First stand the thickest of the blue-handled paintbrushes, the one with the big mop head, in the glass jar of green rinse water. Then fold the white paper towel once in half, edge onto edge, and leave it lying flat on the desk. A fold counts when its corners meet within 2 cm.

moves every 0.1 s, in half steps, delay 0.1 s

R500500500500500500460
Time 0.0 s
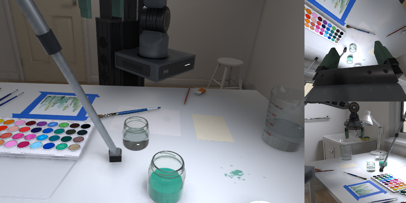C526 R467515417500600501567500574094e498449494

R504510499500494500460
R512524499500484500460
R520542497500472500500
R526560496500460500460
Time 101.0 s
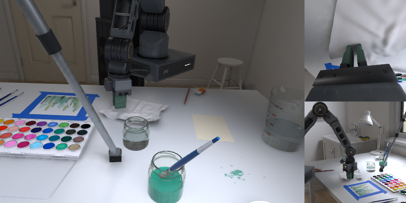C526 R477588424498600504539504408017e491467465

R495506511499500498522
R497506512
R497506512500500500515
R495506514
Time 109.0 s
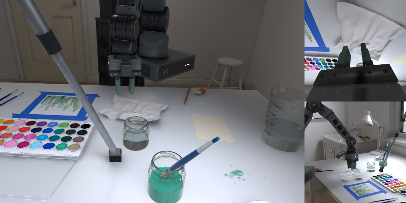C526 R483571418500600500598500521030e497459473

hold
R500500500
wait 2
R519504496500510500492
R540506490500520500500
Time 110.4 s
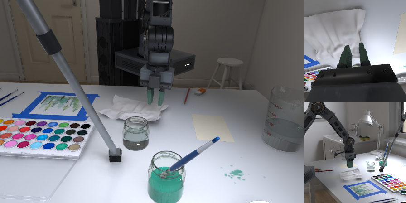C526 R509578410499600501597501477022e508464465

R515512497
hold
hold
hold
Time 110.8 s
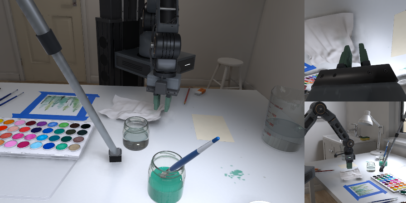C526 R513581409500600500596500473022e510466463

R502512499
R504524499
R504526499
R503520500
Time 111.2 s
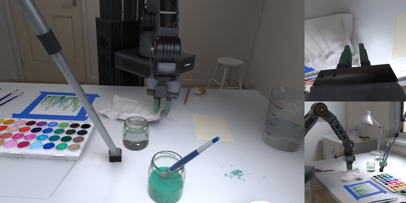C526 R514585409500600500596500473022e511468461

R502516499
R502516499
hold
R500502500
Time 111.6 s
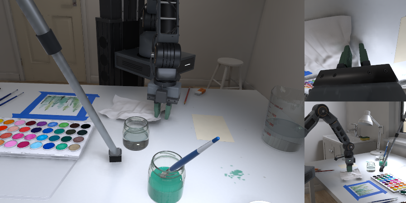C526 R514588409500600500596500473022e511470459

R500500500500500500497
hold
hold
hold
R500500500500500500497
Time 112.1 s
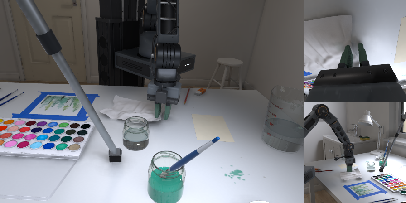C526 R514588409500600500596500473019e511470459

hold
R500500500500500500497
hold
R500500500500500500497
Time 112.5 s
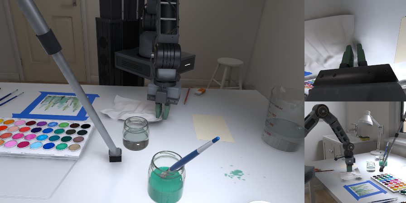C526 R514588409500600500596500473013e511470459

hold
R500500500500500500497
hold
R500500500500500500497
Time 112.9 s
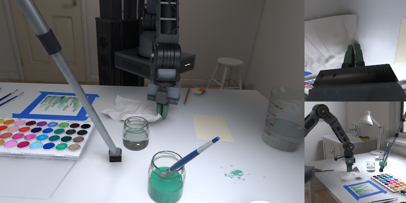C526 R514588409500600500596500473005e511470459

hold
hold
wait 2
R500500500500500500508
R498492501500500500505
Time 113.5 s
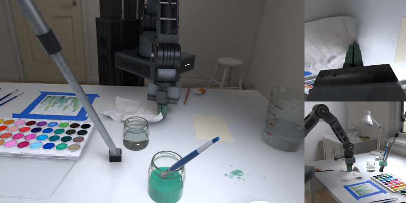C526 R514588409500600500596500473002e511470459

R494480502
R488468504500500497500
R485462503499500491500
R481462504496500488500
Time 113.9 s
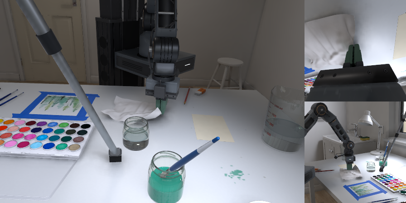C526 R512582410503600499596497473002e509466463

R479462505497500485500
R482466506497500485500
R488474504496500488500
R491484501
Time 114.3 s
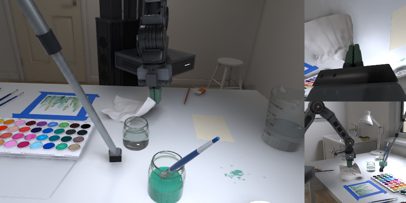C526 R508575411512599497596487473002e505463467

R496494501500500497500
hold
hold
R484486505497500492500
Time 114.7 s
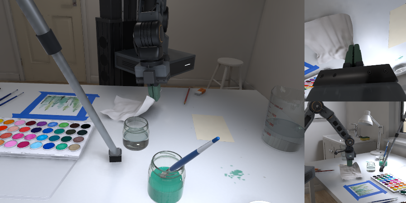C526 R508574411515599496595485473002e504461469

R467472509494502482500
R453468514494504475500
R446472515494502472500
R443482517493502473500
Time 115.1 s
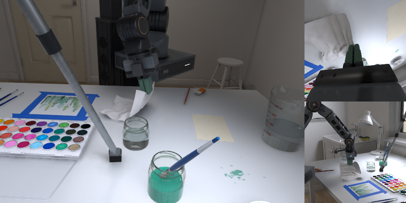C526 R498568414531595491591468473002e497459474

R445490516491502474500
R459494512495502479500
R473498507497502485500
R485500503
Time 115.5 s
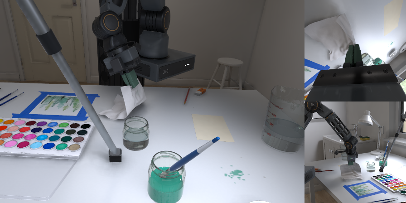C526 R490566417544589486584454473002e490459475

hold
hold
hold
hold
R482508506498500494500
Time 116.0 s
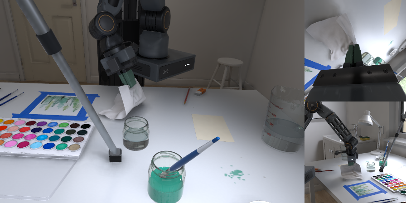C526 R489566417546588486584452473002e489459475

R464514512497500490500
R455518513497500485500
R455520513495500484500
R455522513494500485500
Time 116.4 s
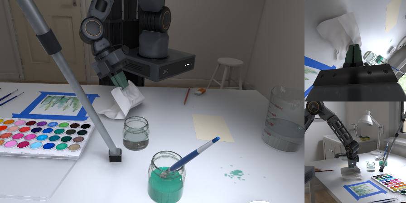C526 R480570420555582483578443475002e481463473

R459522512495500486500
R470520510498500487500
R478516507497500490500
R488510504498500494500
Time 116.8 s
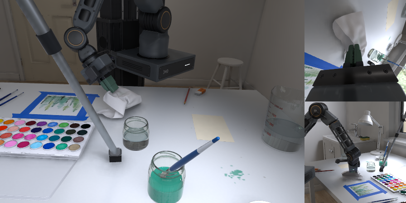C526 R473574422562576481573435477002e474468472

hold
R500500500
hold
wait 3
R500500500491500501500
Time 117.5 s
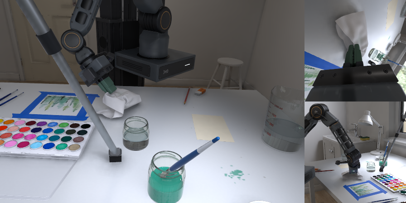C526 R472575422563575481572434477002e472469471

R498502501482502503500
R497504502475504503500
R497506500470504502500
R498506501470504502500
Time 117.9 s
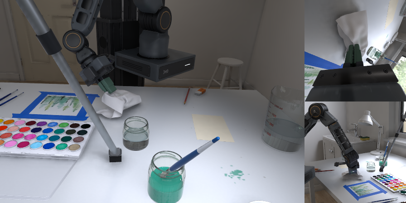C526 R472575422561574471573433484002e472468473

R497508502471504504500
R497514502475504506500
R496518501480504507500
R498516501486504505500
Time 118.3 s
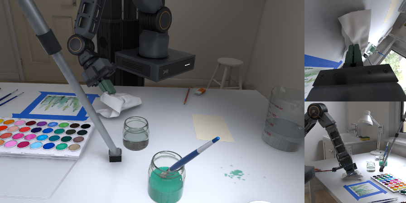C526 R471577422557567454575434496002e469469474

R498512501490504503500
R500506500494502502500
hold
hold
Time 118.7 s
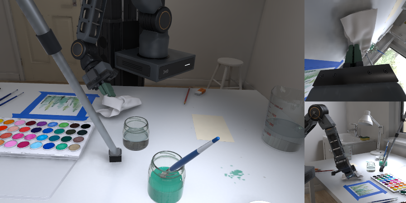C526 R471580422554565447577436499002e468470474

R500500500
hold
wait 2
R503506500
R504510502
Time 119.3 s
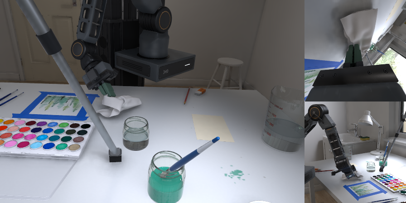C526 R471580422554565447577436500002e467471474

R504512502
R503512500
hold
hold
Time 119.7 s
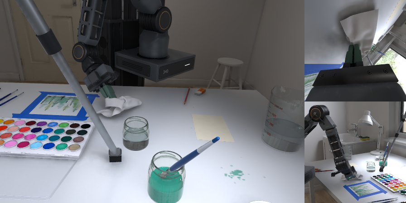C526 R472582423554565447577436499002e467472473

hold
R500492500504498492500
R499484498507496485500
R497478500509494481500
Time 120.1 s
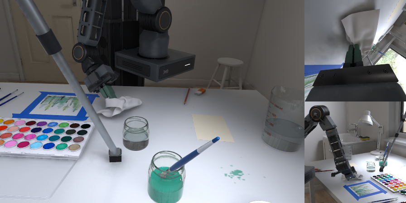C526 R472582423556564448575434499002e467472473

R494478499509494479500
R490486503506496478500
R485496503503498480500
R485502503502498486500
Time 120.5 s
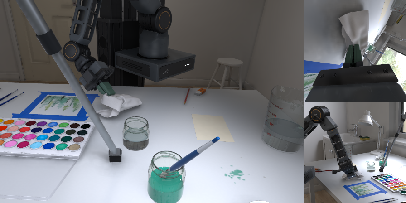C526 R470578423567558454564424498002e464474473

R488502504502498489500
hold
hold
hold
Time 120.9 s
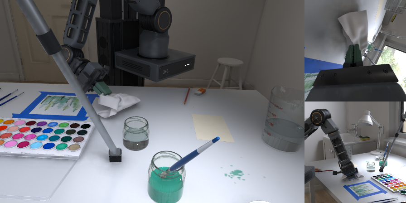C526 R468578424572553455558418498002e461477473

R494508499501504504500
R489516498503506508500
R488516501504506509500
R490512500504504509500
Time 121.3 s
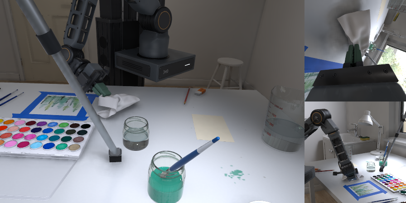C526 R466580423569556454561421495002e461477473

R494508499
hold
hold
hold
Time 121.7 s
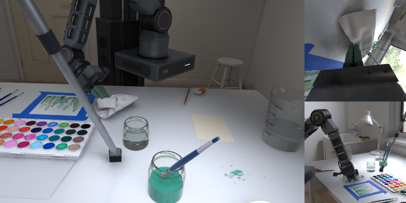C526 R465582423567559454563423493002e461477472

R502492499495502506500
R503486498491504511500
R503482498486506515500
R502480496483506517500
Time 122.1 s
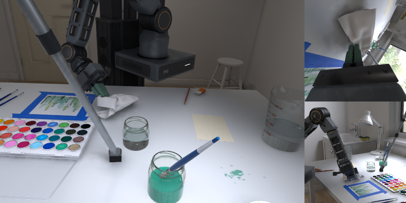C526 R466580423562560450567426495002e462475473

R502480496483506517500
R502484496486506515500
R502488496491504511500
R500492497493502508500
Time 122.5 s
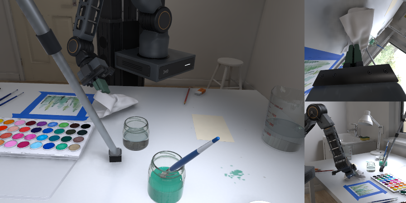C526 R466576422551561440576436500002e467469477

R502496499
hold
R500500500
hold
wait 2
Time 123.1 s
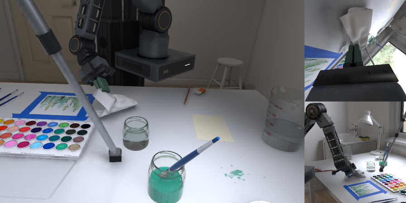C526 R466575422550561439577437500002e467468477

R506496495509504499500
R516492491518506497500
R525488487526506496500
R528486484532508494500
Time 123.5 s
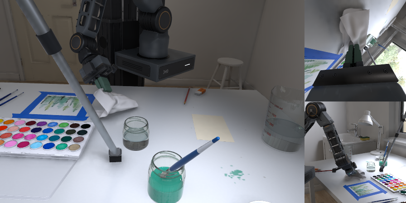C526 R469574420550567445576435490002e471466477

R527482483534510492500
R530482483534510495500
R535482480531508502500
R542480476529504506500
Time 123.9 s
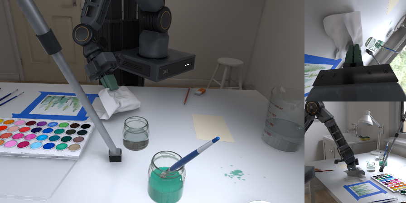C526 R476570416548578460573439469002e479462476

R544480475529504509500
R544480475527502513500
R548488477521500515500
R551496478517500517500
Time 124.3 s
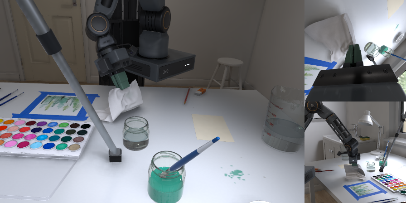C526 R486566411541588475577453458002e488460474

R550502481514498519500
R549506482511496519500
R541506488509498516500
R527504490505498511500
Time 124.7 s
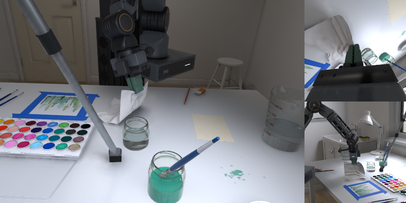C526 R495567407530594484583466456002e494460472

R514502495
R504502499501500502500
hold
hold
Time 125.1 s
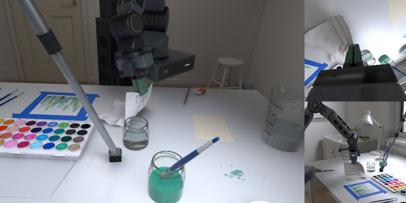C526 R498568406526596486584470455002e497460471

hold
R511506502502494506500
R522514503505490514500
R534522502510486520500
R541526502511482525500
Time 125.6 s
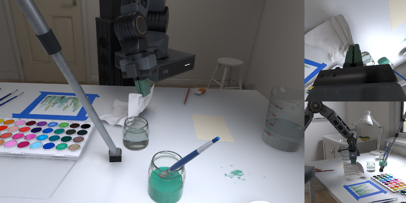C526 R500569406522597489587475458002e499461470

R542526504508482524500
R539524506508484521500
R535522507507486520500
R532522506505486516500
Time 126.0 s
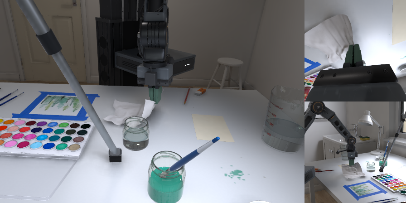C526 R509575407506600498595494469002e507463466

R529522506503488515500
R529522506503488515500
R529522506503488515500
R526520506503490510500
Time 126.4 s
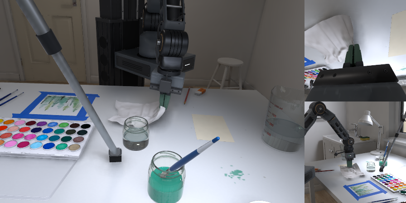C526 R515579408493600501597507478002e513466463

R524518505501490509500
R522516503501488504500
R520516503500490500500
R514514502499494498500
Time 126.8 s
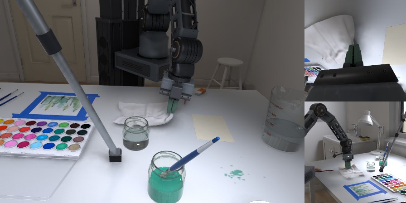C526 R521584409486599502598514488002e518470461

R510514500499498496500
R506514501500500493500
R502508499
hold
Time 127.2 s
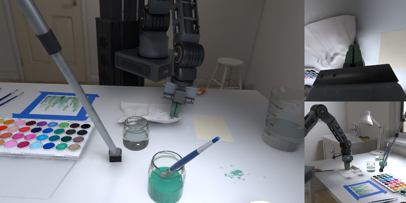C526 R523587409490599501599510489002e518471460

hold
hold
hold
hold
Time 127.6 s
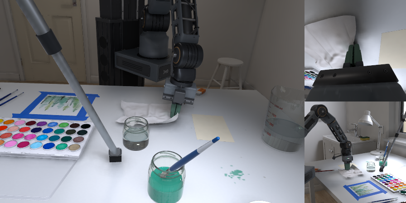C526 R523587409490600501599510489002e518471459

hold
R500500500500498500512
hold
R500500500500500500500
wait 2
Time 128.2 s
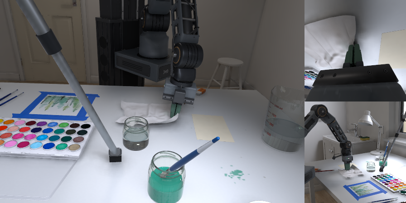C526 R523587409490600501599510489006e518471460

hold
hold
hold
hold
R500490500499500496500
